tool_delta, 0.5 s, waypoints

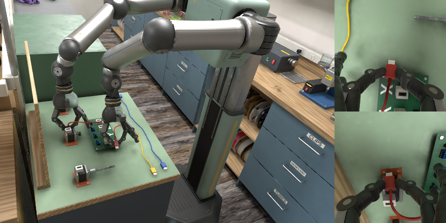R -297 706 839, 8 98 -19, 90 1 44, 13, tips 0 -17 144, 23 78 145, 0 14 146, -23 77 145. L -95 713 788, 17 92 -35, -89 -1 -45, 12, tips 0 16 144, 23 -78 145, 0 -13 145, -23 -84 143. Base. Camera 755, 9 56 82, 99 -15 0

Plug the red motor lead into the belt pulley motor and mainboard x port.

R464498455497496501487t500513495i500500499m500481491r500501500 L487509462503463500488t500488495i500502501m500519492r500496497 B500500500
